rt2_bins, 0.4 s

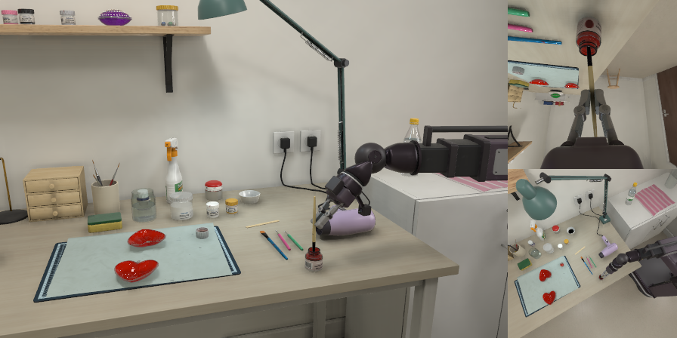R 173 697 124, -9 69 -71, -98 -20 -8, 6. Camera -693 1089 508, 93 -25 -26, -26 -96 0

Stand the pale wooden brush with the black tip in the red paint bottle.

0 121 128 125 122 104 155 255
